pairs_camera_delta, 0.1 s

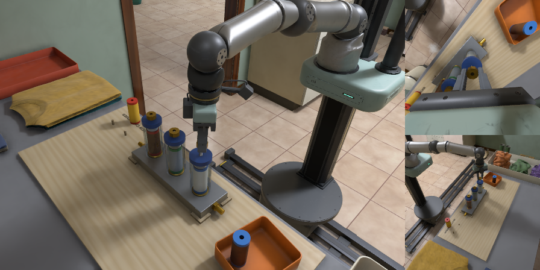R -1 18 745, -4 80 60, 3 60 -80, 25. Base. Camera 688, 1 -78 -63

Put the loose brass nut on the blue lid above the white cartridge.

position x=-2 y=+2 z=+3 rotation rx=+0.1 ry=-1.5 rz=-0.7 grip=-9 | base forward=+0 left=+0 turn_left=+0.0
